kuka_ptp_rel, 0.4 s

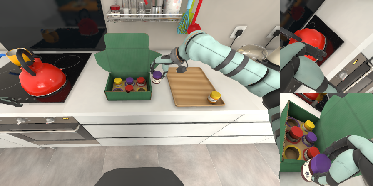R joints 72 57 -46 105 100 -74 31, 531 -98 1050, 8 9 -99, 62 78 12, 36, tips 13 14 105, 18 63 106, 3 62 105. L joints -30 73 54 131 107 -91 47, 329 450 1037, 0 0 -100, -100 0 0, 81, tips 13 10 103, 18 -89 104, 3 -89 105. Torso joints 242. Base. Head -2 42. Camera 141 -2 1365, 65 -2 -76, -3 -100 0

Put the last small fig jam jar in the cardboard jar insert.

R: PTP_REL {A1 7.61, A2 -13.02, A3 -6.47, A4 -3.96, A5 -8.54, A6 -1.71, A7 11.83}
R: GRIP(21.2)
